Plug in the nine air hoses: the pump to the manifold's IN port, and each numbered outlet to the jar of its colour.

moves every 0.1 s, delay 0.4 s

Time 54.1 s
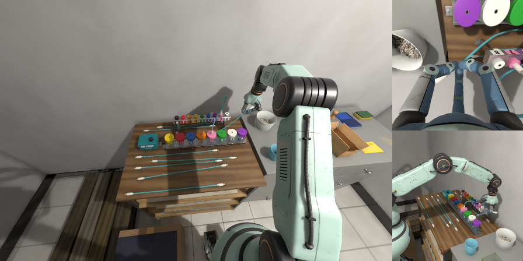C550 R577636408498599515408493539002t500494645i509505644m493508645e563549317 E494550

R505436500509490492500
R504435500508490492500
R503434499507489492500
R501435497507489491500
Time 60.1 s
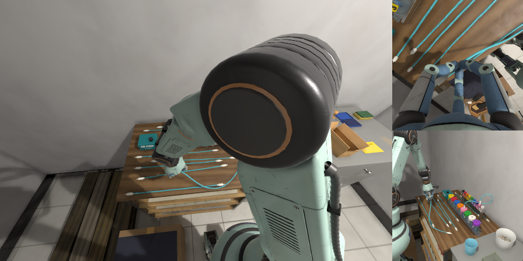C550 R471661318503599515546512412002t500494645i509505644m493508645e512526280 E494550

R479522497499492494500
R479522497499493495500
R478522496499495495500
R479521497498496495500
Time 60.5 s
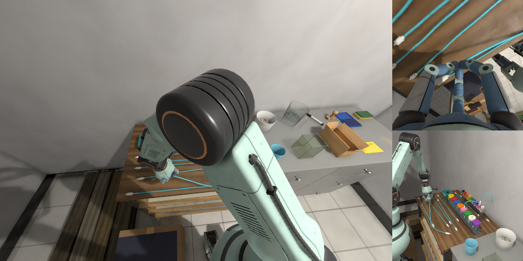C550 R463670317511599512554504416002t500494645i509505644m493508645e499536285 E494550

R480519497498498497500
R483517498498499498500
R488513498498499498500
R492507499
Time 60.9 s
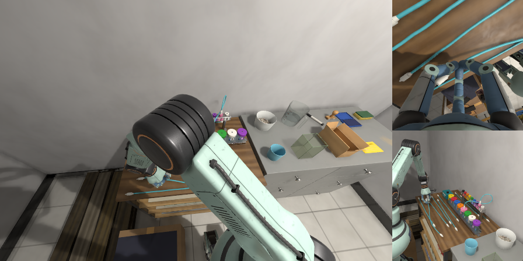C550 R453681315519598511562496422002t500494645i509505644m493508645e489548286 E494550

hold
hold
hold
hold
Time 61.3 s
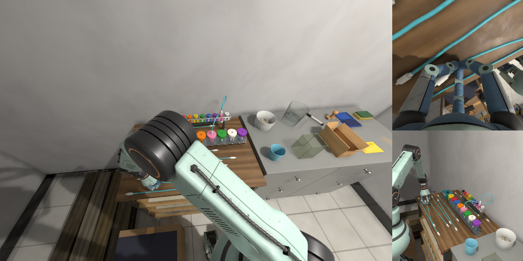C550 R448685315521597509563493422002t500494645i509505644m493508645e483555286 E494550

hold
hold
Rt500483501i510506502m488502501
Rt500480501i513507502m486503501
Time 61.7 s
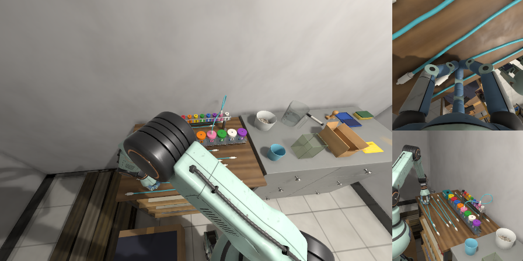C550 R448686315521597509563494422002t500494645i509505644m493508645e483555286 E494550

Rt500480501i510506502m485504501
Rt500495501i503502501m495503501
Rt500502500
Rt500505500i499499500
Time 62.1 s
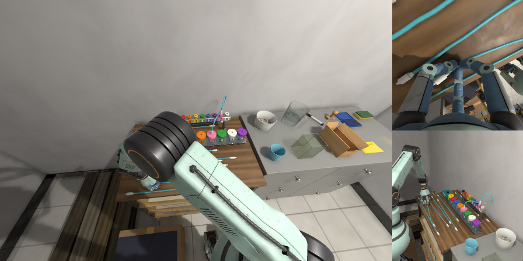C550 R448686315521597509562494422020t500482646i516509646m485508646e483555286 E494550

R500498500
R500491499m499501501
R500481499501501500500m500500501
R500472499503504500500m501500500
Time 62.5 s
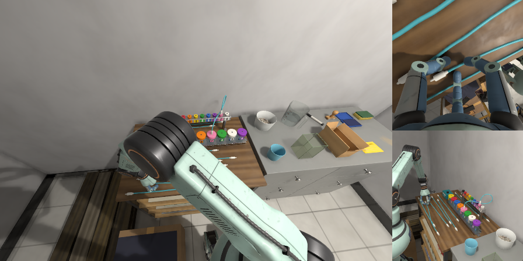C550 R448685315521597509562494422028t500478646i519511647m481510646e483555286 E494550

R505467498505507499500
R514467496509512498500
R524472496513516498500
R534479496515519498500
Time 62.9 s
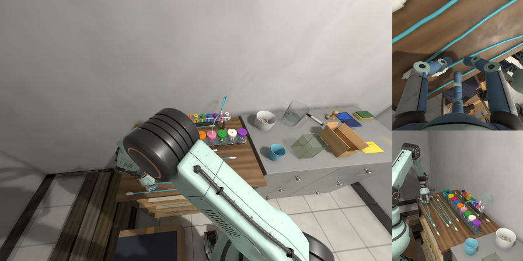C550 R448678314521597510560495420028t500479646i519511647m480511647e486550284 E494550

R542485495516521498500
R546489495517522498500
R550493495518523497500
R554496495518523497500
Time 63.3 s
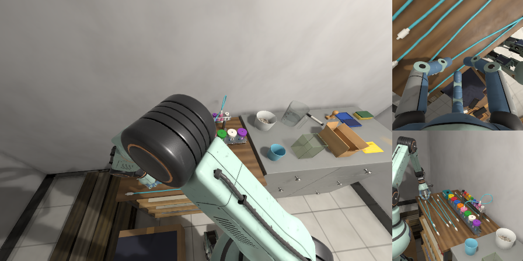C550 R459665313527594522541510409027t500479646i519511647m481511647e493538278 E494550

R557499495518523497500
R560501495518524497500
R561503496519524497500
R563505497519525497500
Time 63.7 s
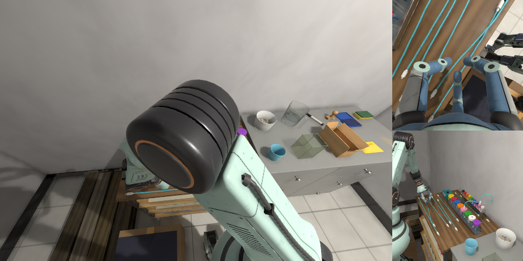C550 R484661311540584536505537407027t500479646i519511647m481511647e498532275 E494550

R564508497520526497500
R564512498520526497500
R560515500519524497500
R556519502518523497500
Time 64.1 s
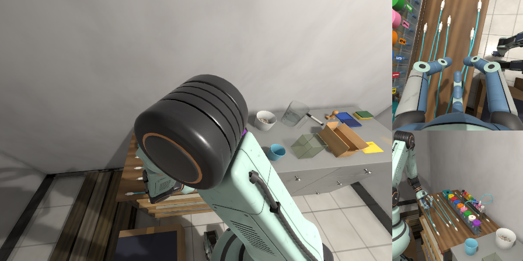C550 R512663310557572540475562425027t500479646i519511647m481511647e499533278 E494550

R547522504515519498500
R535520504510513499500
R521515503506508499500
R509508501
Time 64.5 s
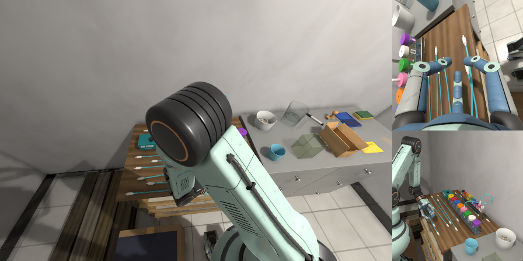C550 R538669310573559534456579458027t500479646i519511647m481511647e496544291 E494550

R502502500
R500500500
hold
R501501501501502502500t500502500i497498499m503498499
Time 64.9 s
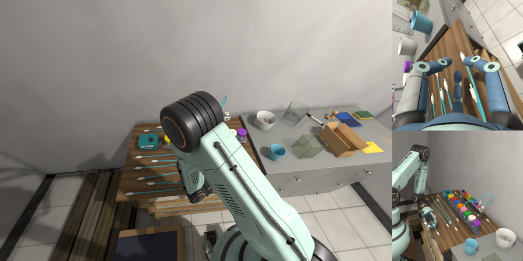C550 R546675311577555531454583469027t500479646i519511647m481511647e497553300 E494550

R504505504501507506500t500510495i486492493m514492493
R508510506501512510500t500504499i494497498m505497498
R512514508502515512500t500512495i485492492m514492492
R513517508502514511500t500495503i506504504m494503504
R510518506501510508500t500494503
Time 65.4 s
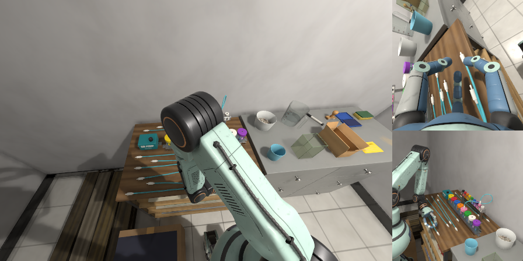C550 R547675311577557530451582470024t500480646i517510646m483510646e499552302 E494550

R506516503501505504500
R503511501
R501506501
R501504501i502503501m498503501
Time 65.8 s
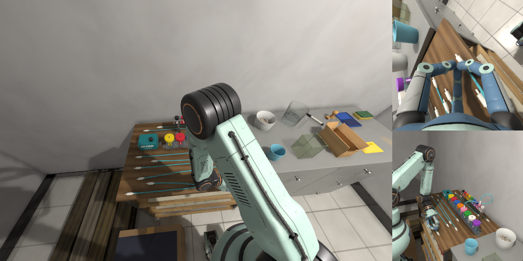C550 R551682314571568516434573484009t500486645i510506644m490506644e509553309 E494550

hold
Ri502506502m497505502
R502502500500500500500m497506502
Rt500506500i484494495m517493493
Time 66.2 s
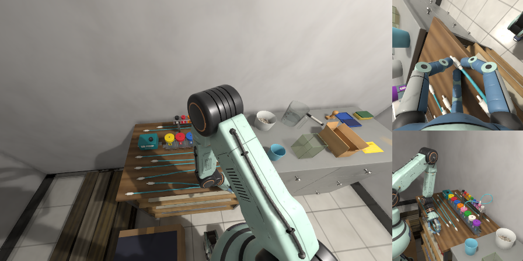C550 R553686315570570514432572487019t500481647i515506645m485506646e510555311 E494550

Ri479491489m521490489
R501502501i483492490m517491490
Ri485496491m515496491
Rt500504499
Rt500506497m515498492
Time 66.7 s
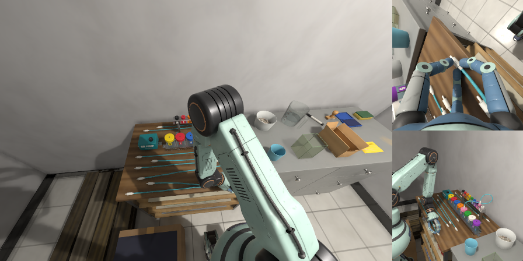C550 R553686314570570514432572487007t500485647i509502644m491502644e510556311 E494550

Rt500507496
hold
hold
hold
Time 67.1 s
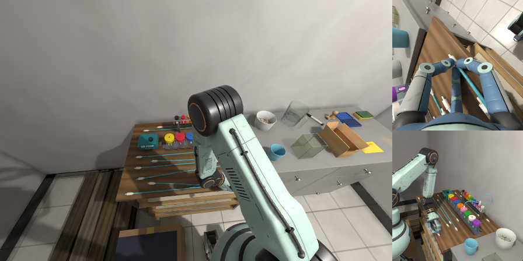C550 R553686315570570514432572487006t500485647i509501643m491501643e510556311 E494550

R499493500499501500500
R499486500498503500500
R502480502496508500500
R506476505493513501500
R510475507490518504500
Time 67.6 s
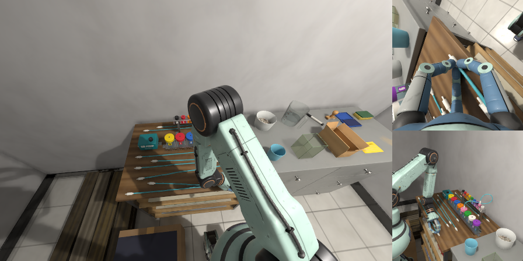C550 R553686314570570514432572487005t500487646i509501644m491502643e510554311 E494550

R514477509488522506500
R517478511487525510500
R519478511488526515500
R521478510492526519500
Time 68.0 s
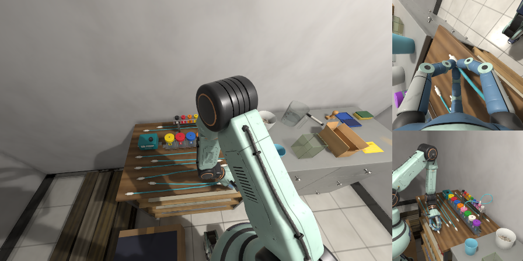C550 R555675316569572493428569493005t500487646i509501644m491502643e521544309 E494550

R521479509495524521500
R521481510500523523500
R521483509505522524500
R521484508510521524500
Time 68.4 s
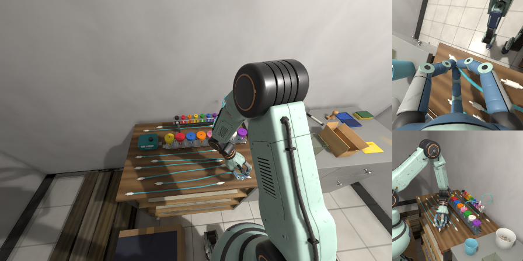C550 R563666320543580459416552513005t500487646i509501644m491502643e542537308 E494550

R520486507514520523500
R519487507518519521500
R517488508521518518500
R515488510524517515500
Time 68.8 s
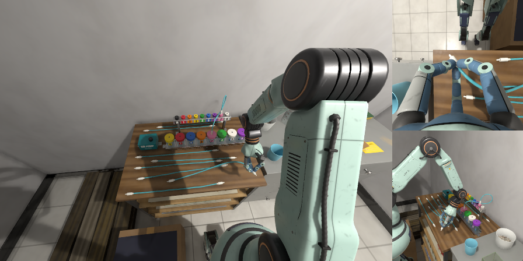C550 R571658324496590457413518545005t500487646i509501644m491502643e561530301 E494550

R513489513526517511500
R508489519526517507500
R501488526524516504500
R491489534520513502500
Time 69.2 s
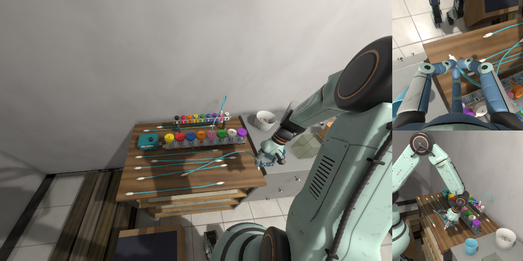C550 R577653328465593487426482565005t500487645i509501644m491502643e573524290 E494550

R483491542517511500500
R476495547513508500500
R472498550509506500500
R470502551505504500500
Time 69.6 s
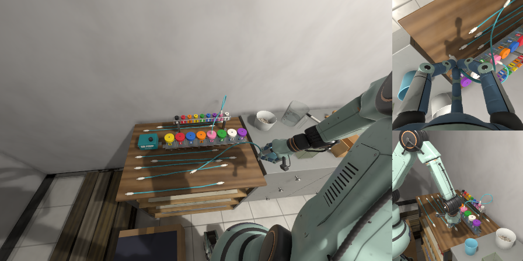C550 R579648339458586530446450568005t500487645i509501644m491502643e574521284 E494550

R470506550
R472510546501500500500
R475512540
R480511529
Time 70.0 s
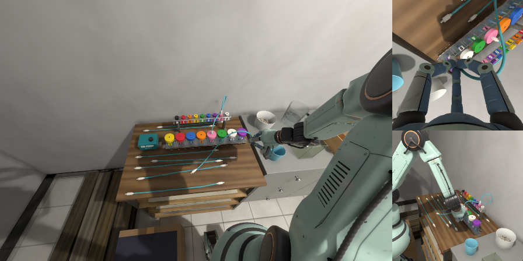C550 R569646360463580548454440565005t500487645i509501644m491502643e568523290 E494550

R487509517
R493505508
hold
R499500501501500500500
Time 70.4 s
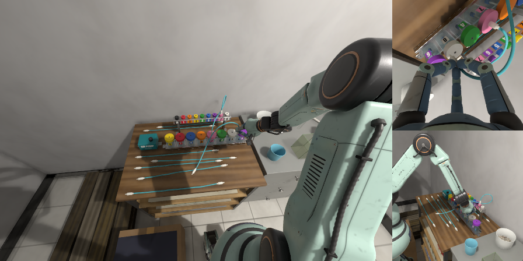C550 R558650378464579549454439565005t500487645i509501644m491502643e565530300 E494550

hold
hold
hold
hold
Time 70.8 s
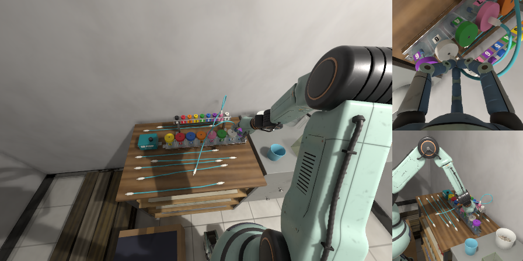C550 R556652381464579549454439564005t500487645i509501644m491502643e564532302 E494550

hold
R500502501501500501500
R500504502501500502500
R500505502501500502500
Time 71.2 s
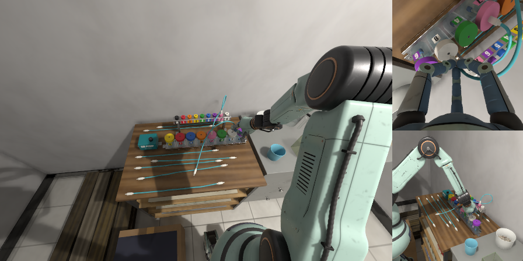C550 R556652382464579550454439564005t500487645i509501644m491502643e564532302 E494550

R501505502501500502500
R500504502501500501500
R500502503
R500502503
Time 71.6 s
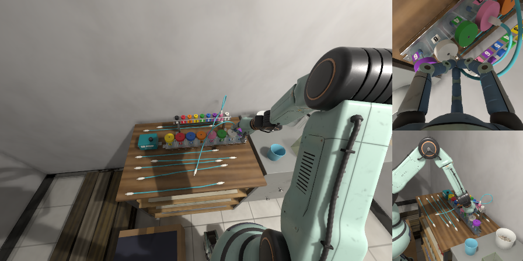C550 R556653382463578551455437563005t500487645i509501644m491502643e565533303 E494550

R500502502
R500502502
R500502501
R500503500
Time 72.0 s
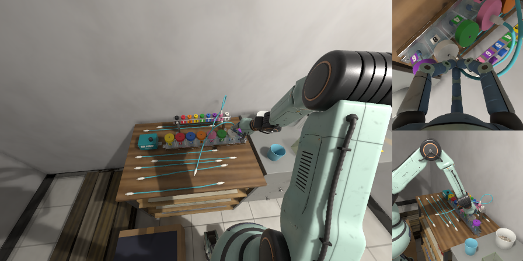C550 R556655383462577552456436563005t500487645i509501644m491502643e565534305 E494550

R500503500
R500504500
R500504499
R500504499
